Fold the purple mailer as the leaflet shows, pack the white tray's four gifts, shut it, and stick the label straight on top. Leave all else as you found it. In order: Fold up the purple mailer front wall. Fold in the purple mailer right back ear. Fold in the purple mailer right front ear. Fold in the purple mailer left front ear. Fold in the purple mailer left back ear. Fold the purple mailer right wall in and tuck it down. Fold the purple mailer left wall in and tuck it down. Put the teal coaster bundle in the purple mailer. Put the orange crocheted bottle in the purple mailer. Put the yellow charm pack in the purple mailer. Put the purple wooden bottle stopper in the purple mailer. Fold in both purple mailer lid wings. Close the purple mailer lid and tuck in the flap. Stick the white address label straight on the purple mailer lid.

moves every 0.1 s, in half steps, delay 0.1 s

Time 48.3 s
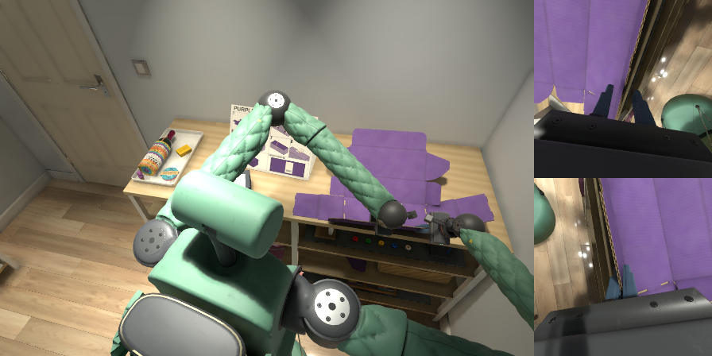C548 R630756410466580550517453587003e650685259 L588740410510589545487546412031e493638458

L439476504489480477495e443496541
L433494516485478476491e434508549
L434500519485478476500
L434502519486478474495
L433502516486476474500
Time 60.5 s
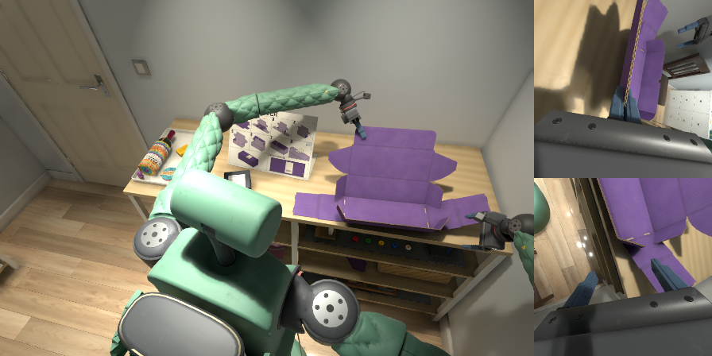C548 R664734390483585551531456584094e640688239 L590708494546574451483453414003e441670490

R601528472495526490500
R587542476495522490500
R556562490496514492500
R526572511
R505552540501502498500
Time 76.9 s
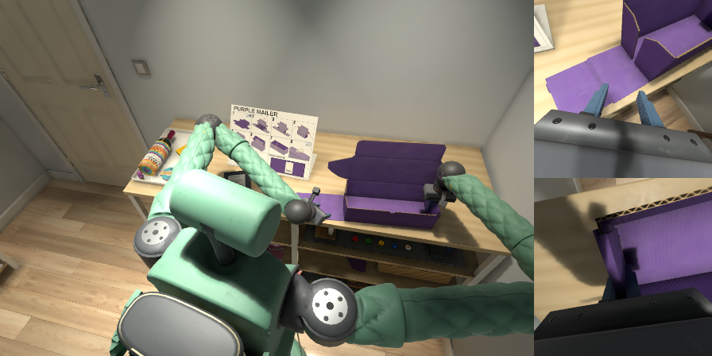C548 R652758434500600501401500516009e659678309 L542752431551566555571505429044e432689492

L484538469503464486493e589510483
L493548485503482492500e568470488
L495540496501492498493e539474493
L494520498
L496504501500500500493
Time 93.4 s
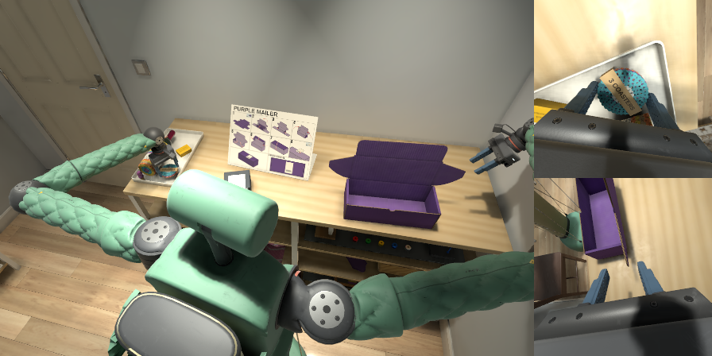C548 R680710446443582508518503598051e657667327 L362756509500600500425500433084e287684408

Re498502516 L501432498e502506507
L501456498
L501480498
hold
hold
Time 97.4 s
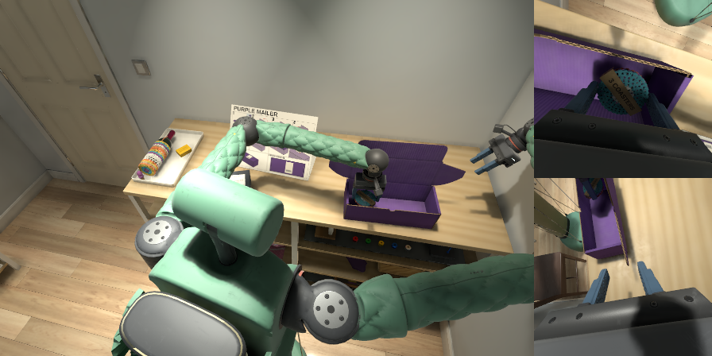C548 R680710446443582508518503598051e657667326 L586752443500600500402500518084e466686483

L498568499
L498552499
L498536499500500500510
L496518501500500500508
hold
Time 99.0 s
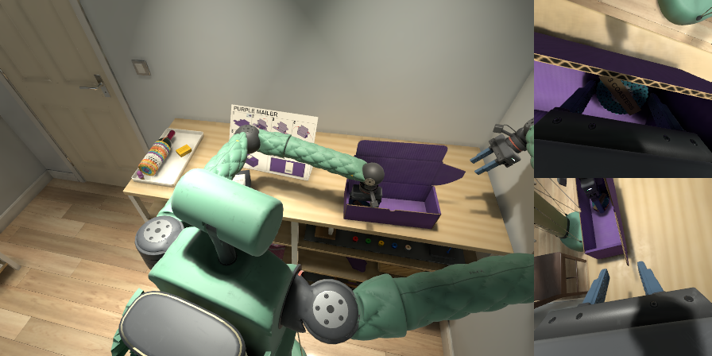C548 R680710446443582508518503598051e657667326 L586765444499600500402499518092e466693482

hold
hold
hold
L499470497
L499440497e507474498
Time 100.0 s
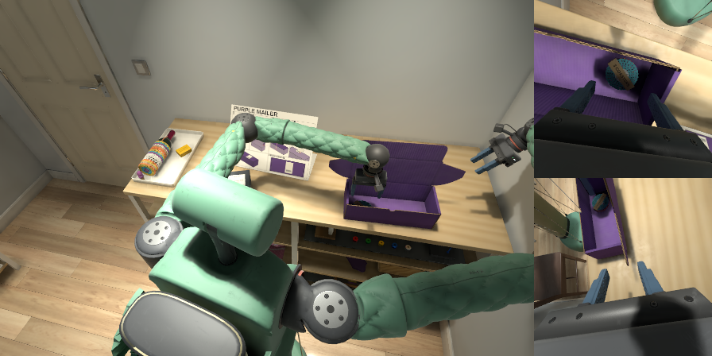C548 R680710446443582508518503598051e657667326 L585736444500600500402500518094e464676483

L385450519500502500505
L351478525
L340492526498502499504
L338500525
L344500527e358508517
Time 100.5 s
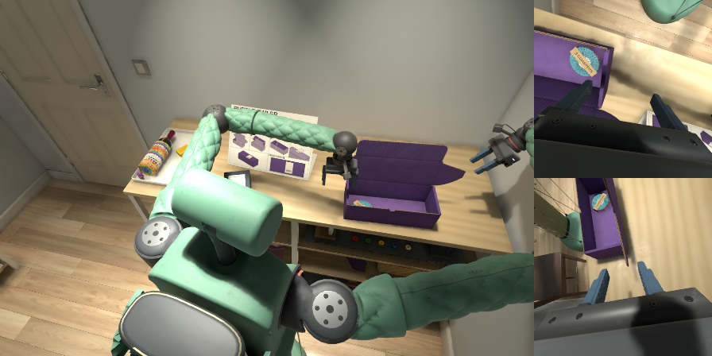C548 R680710446443582508518503598051e657667326 L549729450501600500402501520103e430673492

L347500537499502502500e348504510
L349500548499502502503
L348500563
L354500571
L357500581e347512471
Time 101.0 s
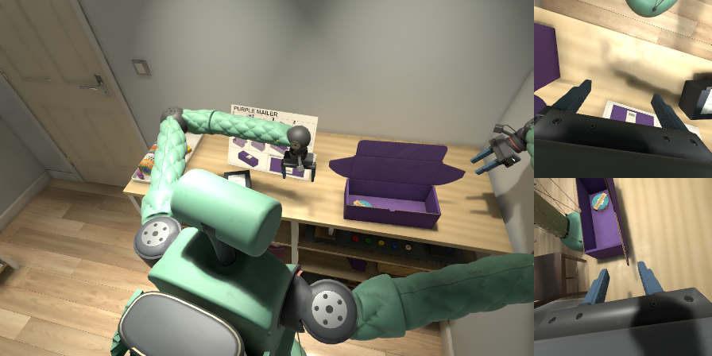C548 R680710446443582508518503598051e657667326 L511730464501600500402501521106e387675491

L364500583500502500500e358508462
L365498588e361510455
L365500586e369514449
L365498586e382510445
L366500584e393512443
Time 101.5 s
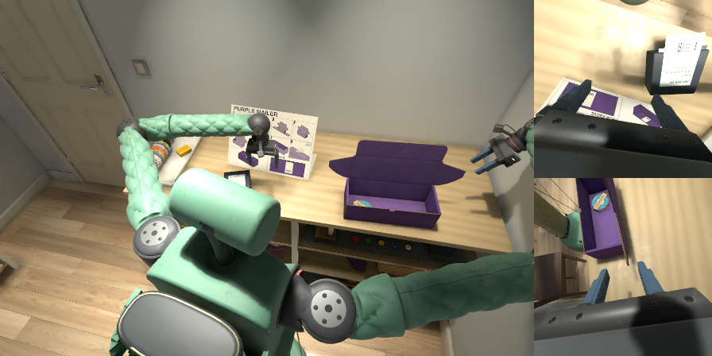C548 R680710446443582508518503598051e657667326 L476730486501600500402501522106e349677477

L365498586e403510440
Re498504525 L366498584e413510441
L367496586502502501500e421510442
L363496587e429504443
L362502578e438512446
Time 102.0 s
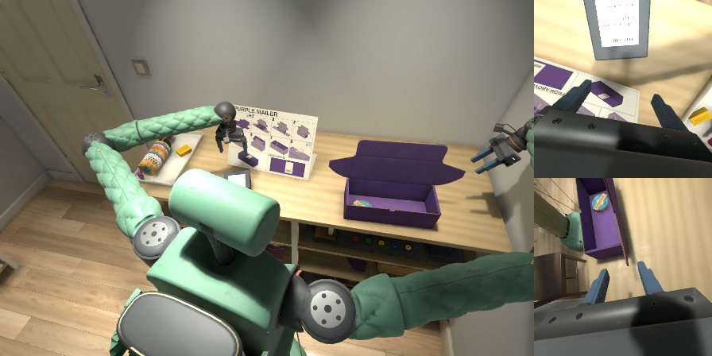C548 R680710446443582508518503598051e657668326 L441730508501600500403501523106e323679460

L357498574e441512445
L354500563e445508444
L347502554e447508441
L347502541501502503500e449504440
L346502532
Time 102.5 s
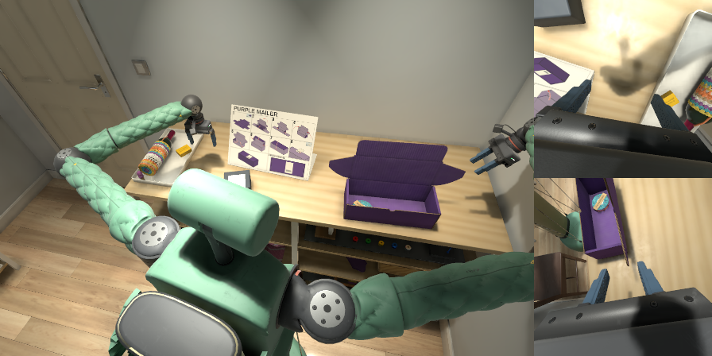C548 R680710446443582508518503598051e657667326 L402731524500600500403500523106e306681441

L348500529
L346502528500500500500
L345500530
L346502528500502500500
L353502526
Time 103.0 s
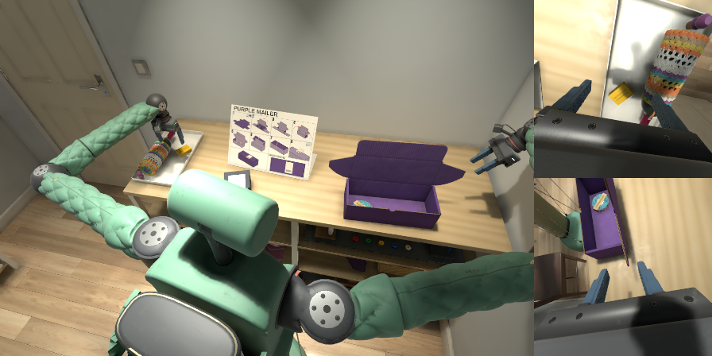C548 R680710446443582508518503598051e657667327 L362732532501600500403501524106e294682424

L367500523
L410500515501500503500
L459498507
hold
hold
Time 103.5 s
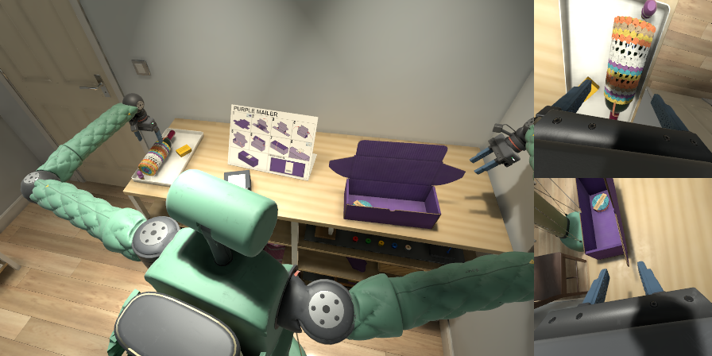C548 R680710446443582508518503598051e657667327 L341732536500600500403500525106e292683419

L503496497
hold
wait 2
L503496497
L505496498
hold
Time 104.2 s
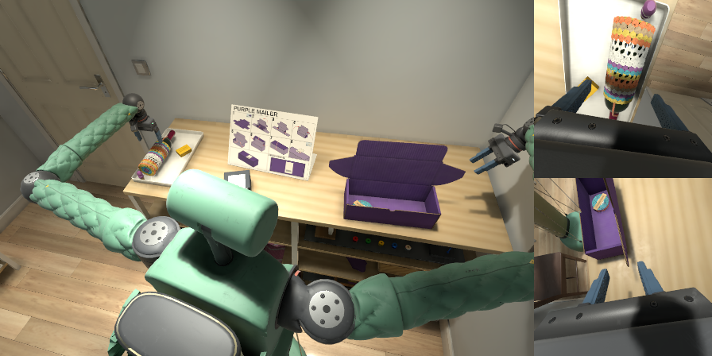C548 R680710446443582508518503598051e657667327 L342732536500600500403500525106e292683419

hold
hold
L503538499500498500500
L504580499500496500500
L503598499
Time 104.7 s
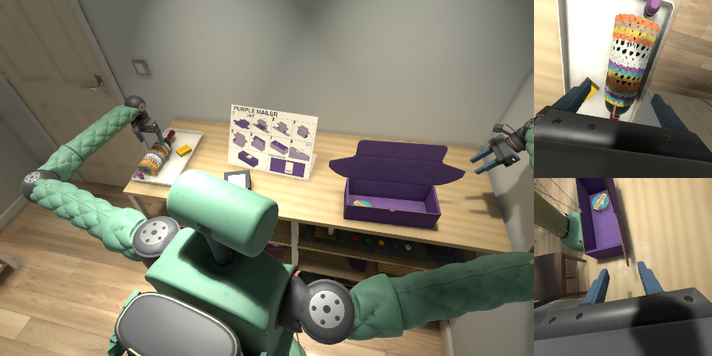C548 R680710446443582508518503598051e657667327 L343740536500600500403500524106e292683420

L501590498
L501570498
L501548498
L501522496
hold
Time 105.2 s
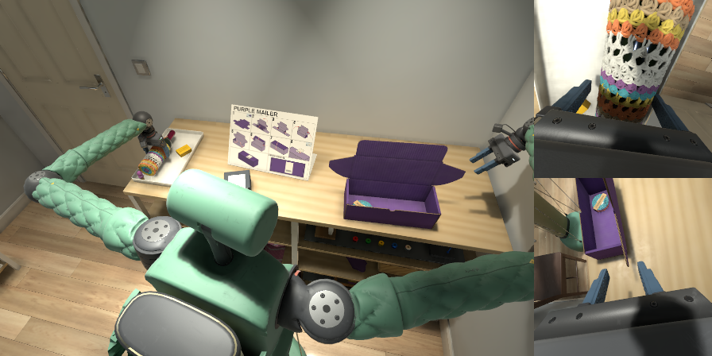C548 R680710446443582508518503598051e657667327 L343758536500600500403500523106e293684421

hold
L501496498502500501465
hold
hold
hold
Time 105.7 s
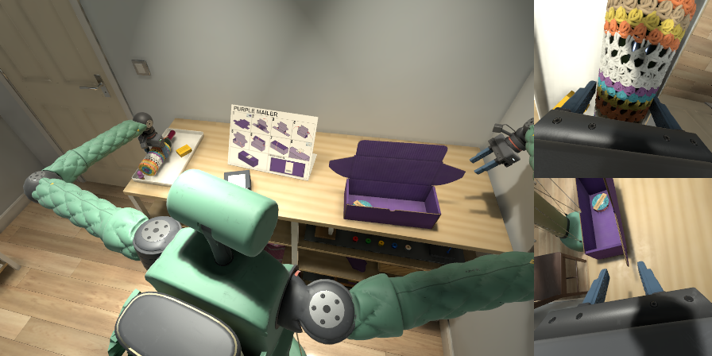C548 R680710446443582508518503598051e657667327 L342757536500600500403500523086e292684420

L503494499
L503476499
L503452499
L501420498
L501390496
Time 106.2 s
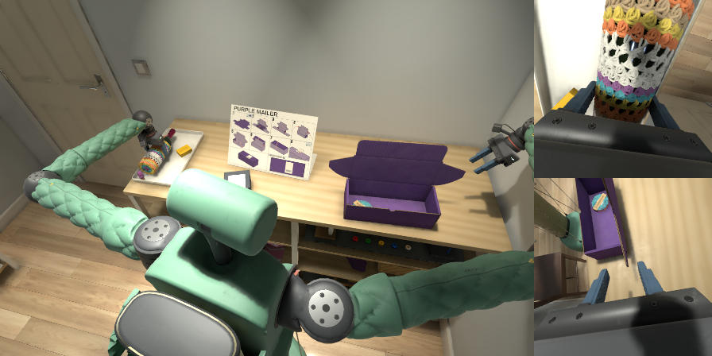C548 R680710447443582507518503598051e657667327 L343751536500600500403500523086e292684420

L501382496
L501392496
L499432497
hold
hold
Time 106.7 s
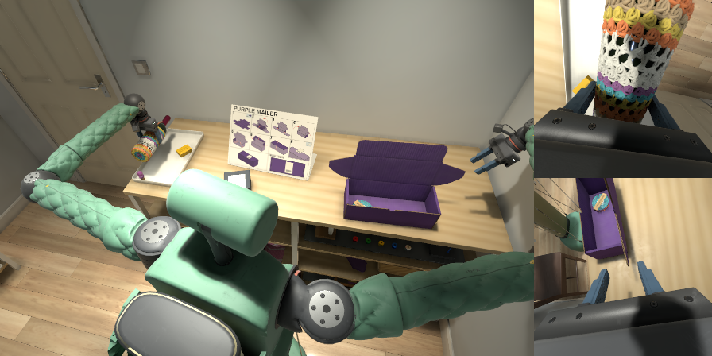C548 R680710446443582508518503598051e657667327 L343732536500600501403500523086e292683419

hold
L501486496498500499500
hold
L527474490500496500500
L570456482500488500500
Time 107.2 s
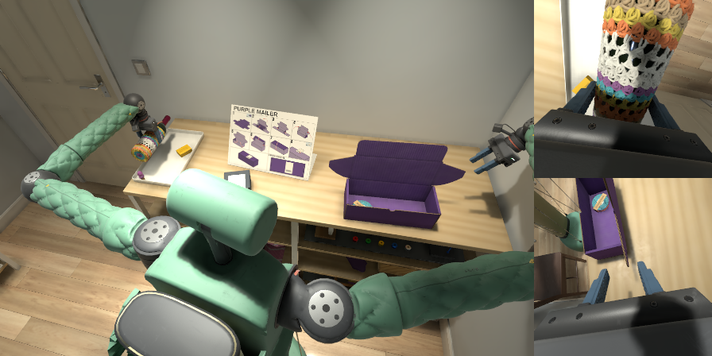C548 R680710446443582508518503598051e657667326 L344732536500600500402500522086e292683419

L609452475500480500500
L626466473497470501500
L631482472498464499500
L628490474498462499500
L628490474500462500500
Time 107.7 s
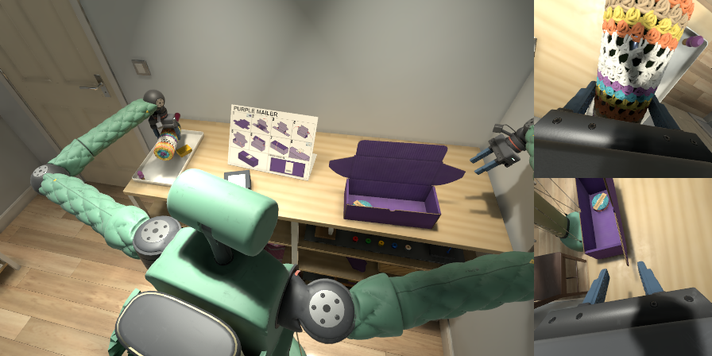C548 R680710446443582507518503598051e657667327 L378727529500600500400500490086e297683429

L631488472500460500500e547502572
L630488470500462500500e550502573
L632488469498462499500e555502577
L628488467498464499500e560504576
L628486463498464499500e560500575
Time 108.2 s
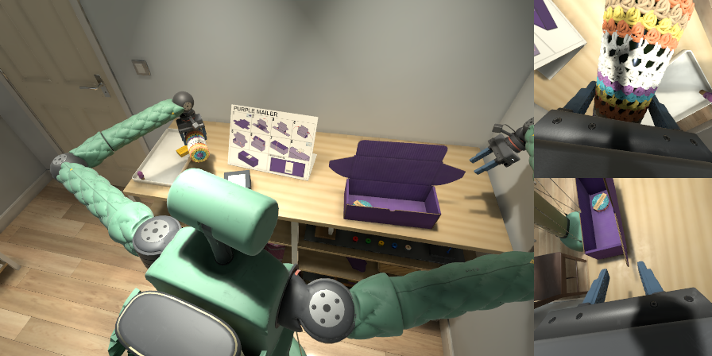C548 R680710446443582508518503598051e657667326 L408727523500600500409500459086e308683445

L625488453500468500500e566500572
L619488447500472500500e565502568
L617488440498474499500e566502566
L615488433499476497500e569502563
L612490430501480498500e570504561
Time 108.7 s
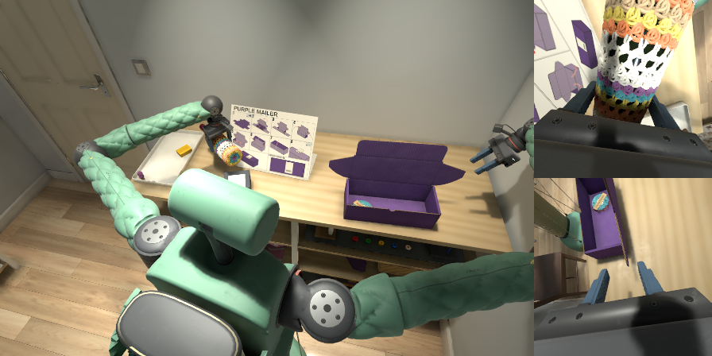C548 R680710446443582508518503598051e657667326 L439727510500600500423500436086e323683460

L608490428500482500500e575500563
L606490428498482499500e583500564
L607488426498480499500e589500561
L608490424499480497500e597502562
L606488428499482497500e600500559
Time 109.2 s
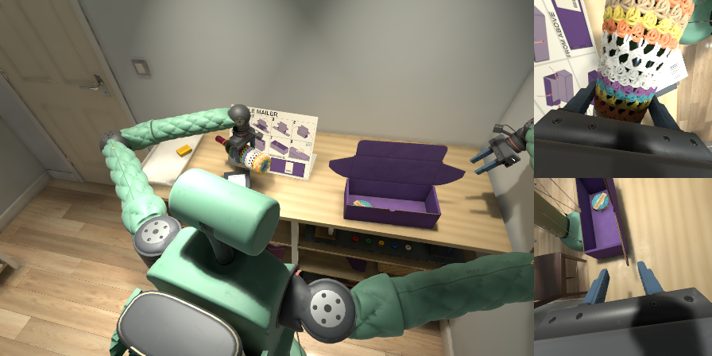C548 R680710446443582508518503598051e657667326 L468727491499600500437500422086e343683474

L605490427499482497500e608502555
L605490427500480500500e612502555
L604490429500480500500e619502549
L606490429499482497500e622502545
L606490429499482497500e624500538
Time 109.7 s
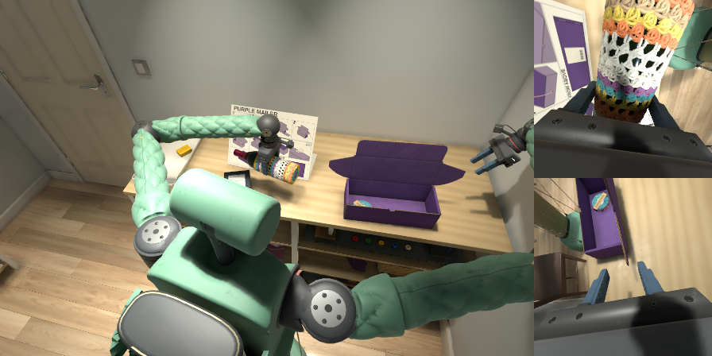C548 R680710446443582508518503598051e657667326 L496727472499600500453500412086e372683487

L606490428499480497500e633498532
L609488433501482498500e635492527
L612488436501484498500
L616488442503486497500
L617490452503488497500
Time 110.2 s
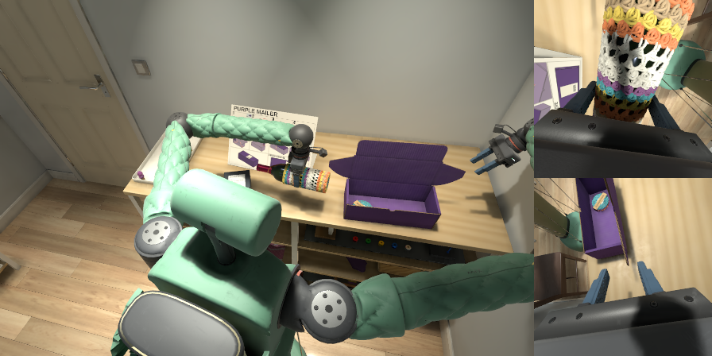C548 R680710446443582508518503598051e657667326 L526727455499600501468501405086e407681493

L618488459503492497500
L623488465503494497500
L625488472506496496500
L628490475508496496500
L627488477508496496500
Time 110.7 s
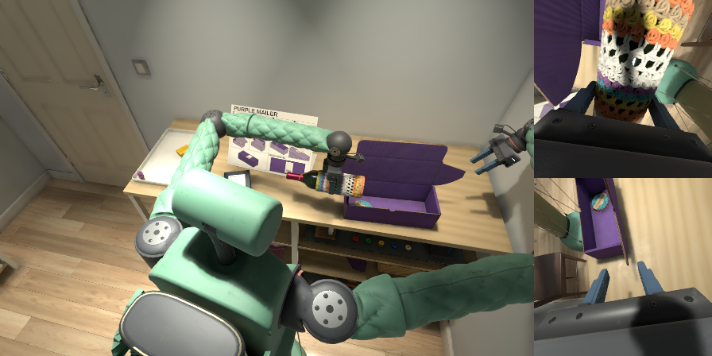C548 R680710446443582508518503598051e657667326 L558727447500600506475505403086e441679491

L627486477508496496500
L627486477508496496500
L627488477506496496500
L627488477506496494500
L624488478508498494500
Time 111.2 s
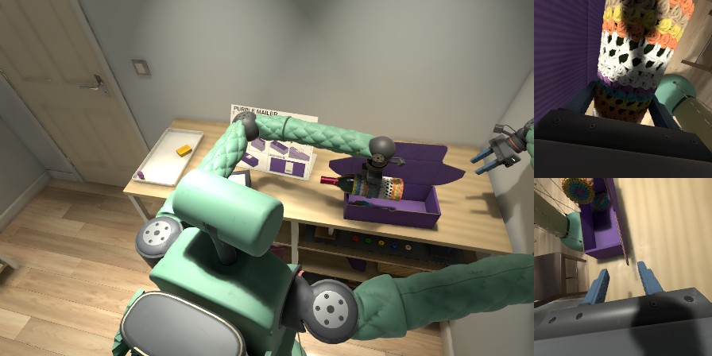C548 R680710446443582508518503598051e657667325 L592727441501599511479511403086e473676479

L624490478508498496500
L621492482508496496500
L598512488
L557546501
L520574516503500497500
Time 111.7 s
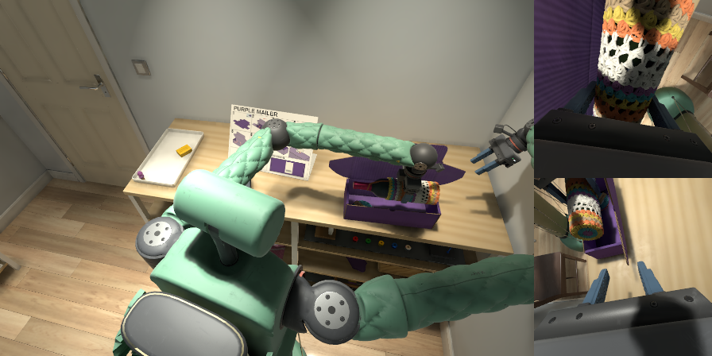C548 R681710446443582508518503598051e657667326 L620732436502599516481516403086e496677465

L503582522
L497576520501500498500
L499564515
L498550512
L499534508
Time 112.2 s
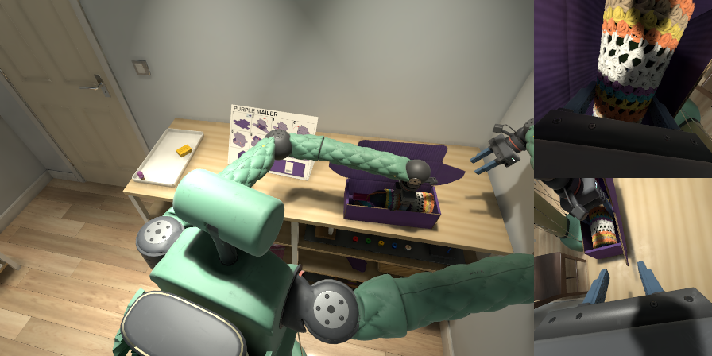C548 R680710446443582508518503598051e657667325 L621753441503599517482517403086e496688465

L498524506501500498510
L497508503501500498508
L496498501
hold
hold
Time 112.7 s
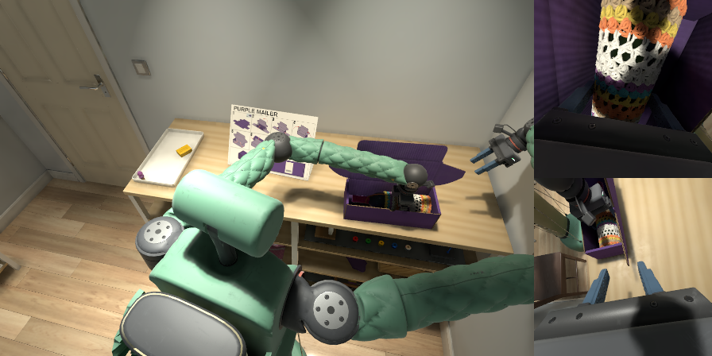C548 R680710446443582508518503598051e657667326 L621757442503598517482518403095e496690465

hold
hold
hold
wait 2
L496472492
L494442487
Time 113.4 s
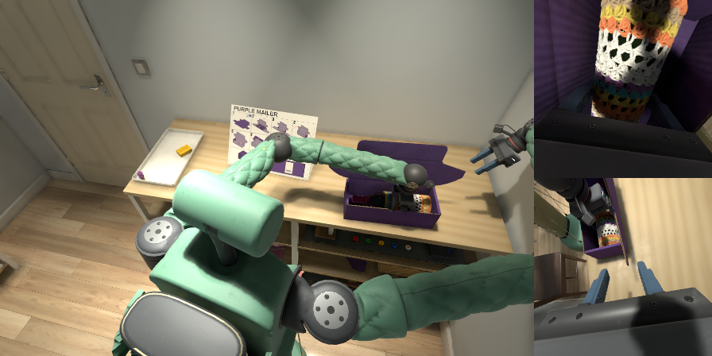C548 R680710446443582508518503598051e657667326 L621755441503598517482518403094e496689465

L493408483
L486392480
L460394488497502501500
L424416498497506501497
L383450513495508502500
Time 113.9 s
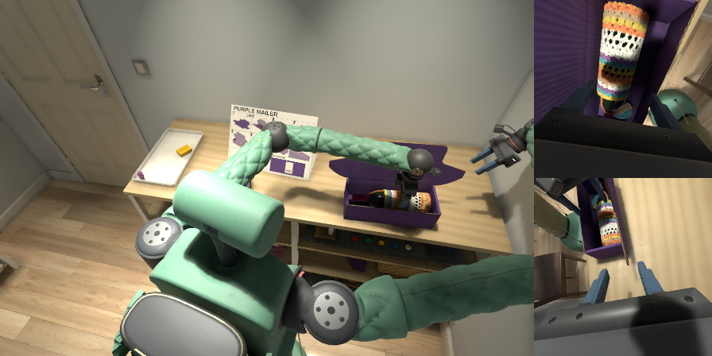C548 R680710446443582508518503598051e657667326 L613732438504599517480517403094e490676469

L352482522492510504500
L342498527490510503500
L338500527490512503496
L339500523490512505500
L338502525490512505500
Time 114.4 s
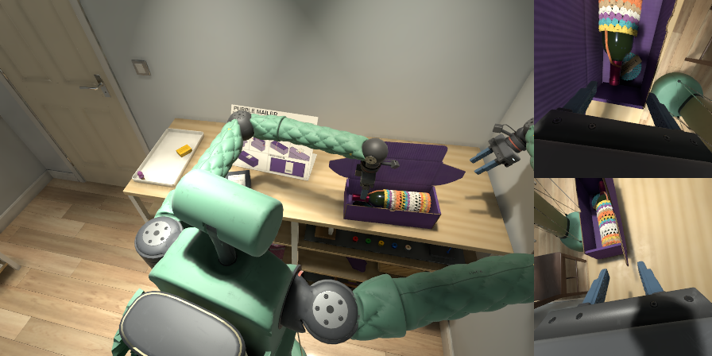C548 R680710446443582508518503598051e657667326 L574729444503599510470510405087e455677487

L338502525490510505500
L339500528492510506497
L339500534492512504500
L341500541492512504500
L346500551494510504500
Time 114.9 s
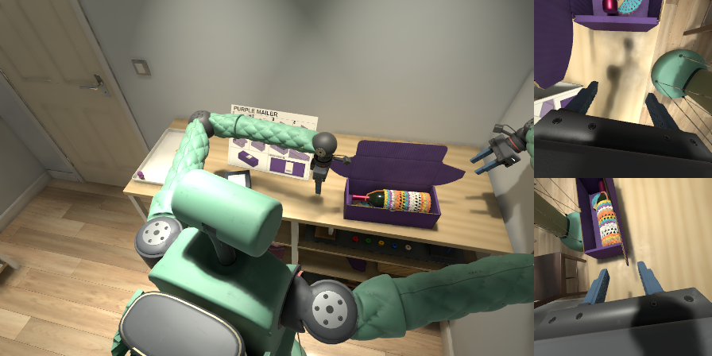C548 R680710446443582508518503598051e657667326 L533729453502600502461503408084e413681494

L349500561497508503500
L353502573497508501500
L357502579497508501500e348508469
L360500584499508502500e355502461
L364498585499508502500e366500454
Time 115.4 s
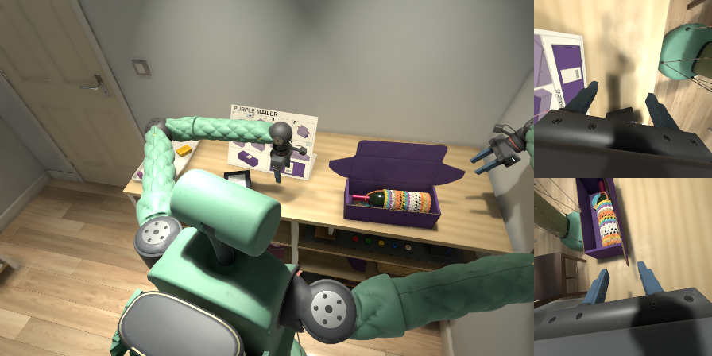C548 R680710446443582508518503598051e657667326 L496730472501600500454501411084e370683487

L364498585499506502500
L364498585500506500500
L364498583502508501500
L364498583502508501500e401500439
L363498587499508502500e408498437
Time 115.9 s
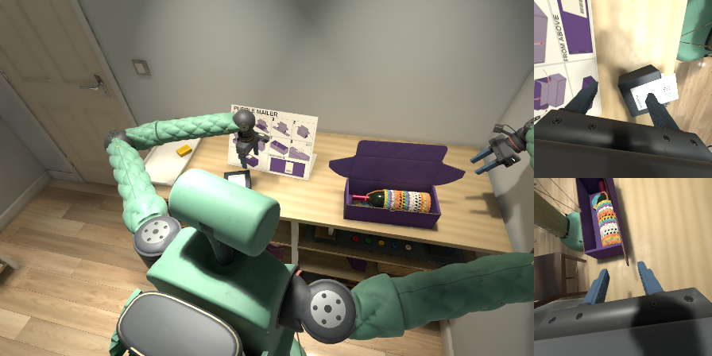C548 R680710446443582508518503598051e657667326 L461730494501600500448501415084e336683470

L364498585499506502500e420500440
L366498584502506501500
L364498585502508501500
L364500583500510500500
L364500583500512500500
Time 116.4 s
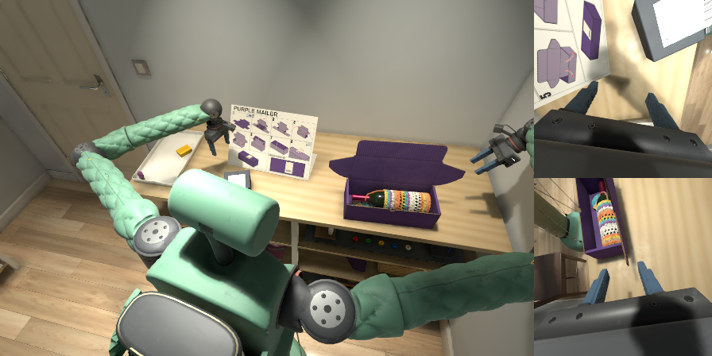C548 R680710446443582508518503598051e657667326 L426730516501600500442500419084e316684453

L364502585502514501500e466500465
L364502585502516501500e474496472
L364502585502518501500e482498479
L366502584502520501500e489500488
L374504580501518503500
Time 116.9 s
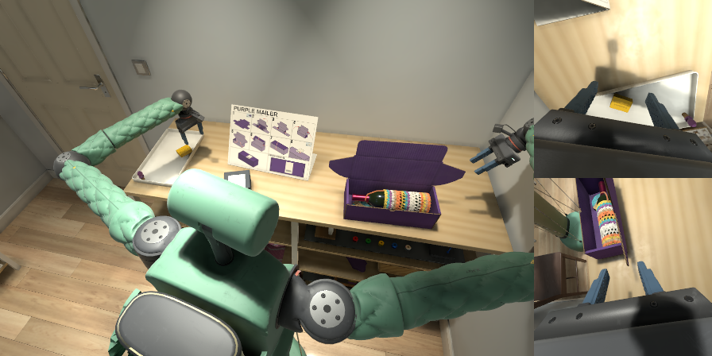C548 R680710446443582508518503598051e657667326 L390731539501600500430500429084e307683442

L387502572501516503500
L426500546502512501500
L465498521
L492496506
hold
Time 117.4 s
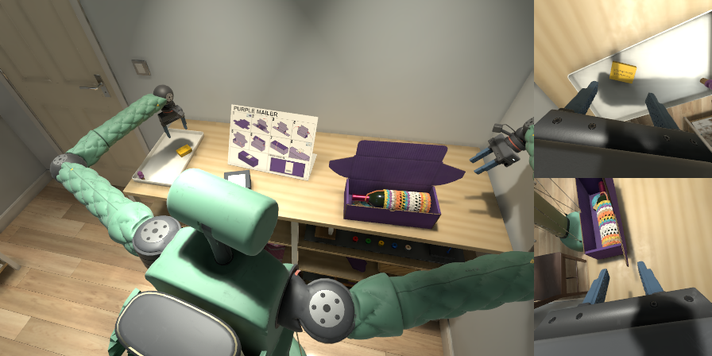C548 R680710446443582508518503598051e657667326 L372732550501600500424501435084e306684441

hold
hold
L500538500
L502578501500502500500
L500596500
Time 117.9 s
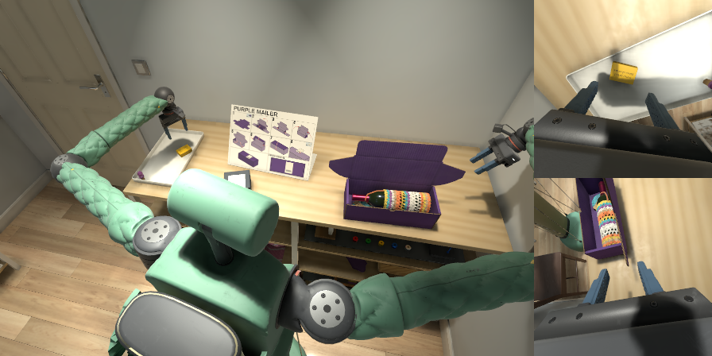C548 R680710446443582508518503598051e657667326 L373740550500600500424500435084e306685441

L500594500
L501586498
L501576496e516512521
L501556498
L501540498
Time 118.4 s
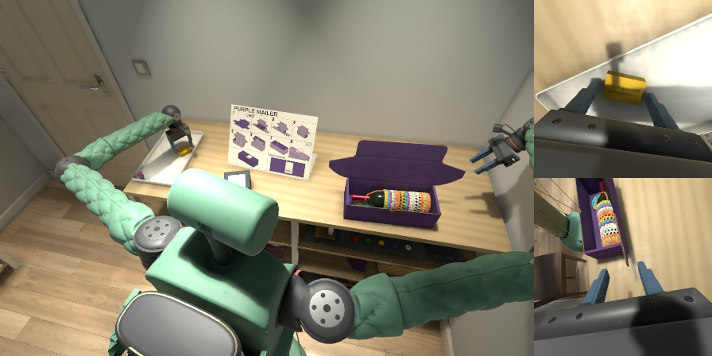C548 R680710446443582508518503598051e657667326 L373762550500600500424500435084e307688443

L501522498
hold
hold
L499496497500500500497
hold
hold
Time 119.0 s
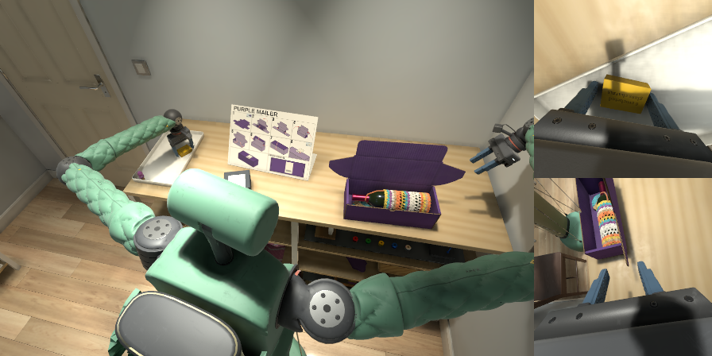C548 R680710446443582508518503598051e657667326 L373765550500600500424500435082e307689443

L501496498500500500497
hold
L499496497500500500497
L499498497
L499498497500500500497
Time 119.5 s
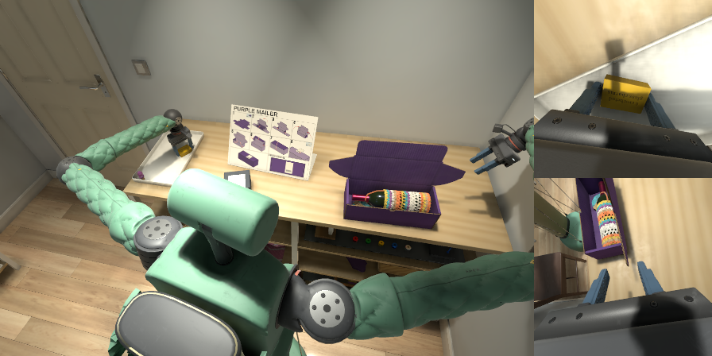C548 R680710446443582508518503598051e657667326 L373765550500600500424500435075e307689443

hold
L501496498500500500497
hold
L501496498502500501497
hold
